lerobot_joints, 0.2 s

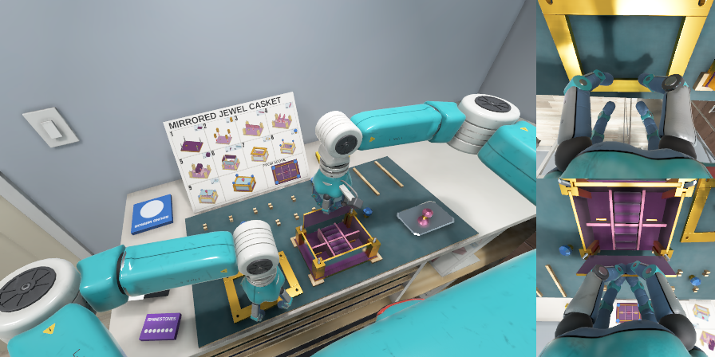R joints 93 33 -68 97 -86 95 -141, 425 -43 134, 1 -1 -100, 71 71 0, 2, tips 0 -7 123, 7 0 122, 0 9 123, -8 0 123. L joints 81 57 -78 136 -95 83 53, 310 170 43, 0 0 -100, 73 -68 0, 50, tips 0 32 123, 31 0 123, 0 -32 123, -31 0 123. Torso joints 361. Base. Camera 93 191 611, 71 -19 -68, -33 -94 -9
{"right_j1.pos": 93.0, "right_j2.pos": 32.7, "right_j3.pos": -68.1, "right_j4.pos": 97.4, "right_j5.pos": -85.8, "right_j6.pos": 95.0, "right_j7.pos": -141.1, "right_grip.pos": 2, "right_thumb_x.pos": 0.0, "right_thumb_y.pos": -6.8, "right_thumb_z.pos": 123.1, "right_index_x.pos": 7.4, "right_index_y.pos": 0.0, "right_index_z.pos": 122.5, "right_middle_x.pos": 0.0, "right_middle_y.pos": 8.6, "right_middle_z.pos": 122.7, "right_ring_x.pos": -8.4, "right_ring_y.pos": 0.0, "right_ring_z.pos": 123.3, "left_j1.pos": 80.6, "left_j2.pos": 56.6, "left_j3.pos": -77.6, "left_j4.pos": 135.8, "left_j5.pos": -95.4, "left_j6.pos": 82.8, "left_j7.pos": 52.8, "left_grip.pos": 39, "left_thumb_x.pos": 0.0, "left_thumb_y.pos": 31.6, "left_thumb_z.pos": 122.6, "left_index_x.pos": 31.1, "left_index_y.pos": 0.0, "left_index_z.pos": 122.8, "left_middle_x.pos": 0.0, "left_middle_y.pos": -31.5, "left_middle_z.pos": 123.1, "left_ring_x.pos": -31.3, "left_ring_y.pos": 0.0, "left_ring_z.pos": 123.0, "t1.pos": 361.2, "forward.pos": 0.0, "left.pos": 0.0, "turn_left.pos": 0.0}

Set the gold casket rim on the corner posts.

{"right_j1.pos": 92.7, "right_j2.pos": 32.7, "right_j3.pos": -68.3, "right_j4.pos": 97.6, "right_j5.pos": -86.1, "right_j6.pos": 94.8, "right_j7.pos": -141.1, "right_grip.pos": 0, "right_thumb_x.pos": 0.0, "right_thumb_y.pos": 18.0, "right_thumb_z.pos": 104.1, "right_index_x.pos": -24.5, "right_index_y.pos": -1.0, "right_index_z.pos": 93.0, "right_middle_x.pos": -1.0, "right_middle_y.pos": -24.3, "right_middle_z.pos": 93.2, "right_ring_x.pos": 26.0, "right_ring_y.pos": -1.0, "right_ring_z.pos": 93.8, "left_j1.pos": 79.9, "left_j2.pos": 56.4, "left_j3.pos": -78.1, "left_j4.pos": 135.7, "left_j5.pos": -96.5, "left_j6.pos": 82.6, "left_j7.pos": 52.8, "left_grip.pos": 39, "left_thumb_x.pos": 0.0, "left_thumb_y.pos": 31.7, "left_thumb_z.pos": 122.6, "left_index_x.pos": 31.2, "left_index_y.pos": 0.0, "left_index_z.pos": 122.7, "left_middle_x.pos": 0.0, "left_middle_y.pos": -31.4, "left_middle_z.pos": 123.1, "left_ring_x.pos": -31.4, "left_ring_y.pos": 0.0, "left_ring_z.pos": 122.9, "t1.pos": 361.2, "forward.pos": 0.2, "left.pos": 0.0, "turn_left.pos": 0.0}
